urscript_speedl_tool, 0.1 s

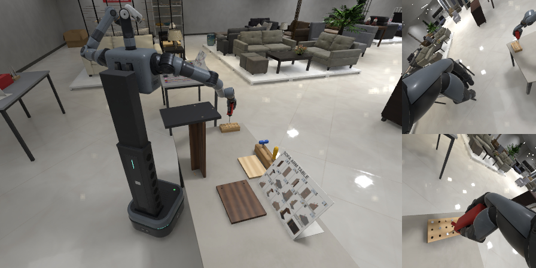R 247 839 1655, -3 100 -3, 44 3 90, 35, tips 17 22 123, 26 73 125, 6 74 125, -14 65 121. L -586 281 1835, 0 100 -1, -82 -1 -57, 10, tips 17 -33 124, 25 -60 124, 6 -60 124, -14 -61 121. Base. Camera 1799, -1 56 83, 100 1 0

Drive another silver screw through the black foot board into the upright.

speedl(in_tool([-0.001, -0.003, 0.028, -0.03, -0.01, 0.00]), a=5) # right
rq_move(201) # right
set_thumb([0.000, 0.000, 0.000]) # right
set_index([0.000, 0.000, 0.000]) # right
set_middle([0.000, 0.000, 0.000]) # right
set_ring([0.000, 0.000, 0.000]) # right
speedl(in_tool([0.000, 0.000, 0.000, 0.00, 0.00, 0.00]), a=5) # left
rq_move(227) # left
set_thumb([0.000, 0.000, 0.000]) # left
set_index([0.000, 0.000, 0.000]) # left
set_middle([0.000, 0.000, 0.000]) # left
set_ring([0.000, 0.000, 0.000]) # left
set_base([0.000, 0.000, 0.00])
